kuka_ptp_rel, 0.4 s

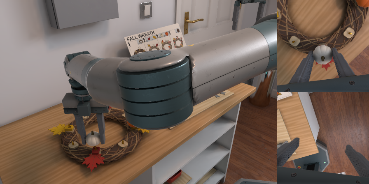R joints 98 55 -82 118 -78 101 -96, 512 -288 281, -1 0 -100, -34 -94 0, 128. L joints 84 95 -96 101 88 -78 -30, 403 666 93, 0 0 -100, -59 -81 0, 49. Torso joints 689. Base. Camera -156 850 576, 73 -48 -49, -57 -82 -5

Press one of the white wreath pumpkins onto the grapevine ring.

L: PTP_REL {A1 -1.58, A2 -0.55, A3 -1.26, A4 -0.55, A5 -0.37, A6 2.82, A7 0.09}
L: GRIP(33.6)
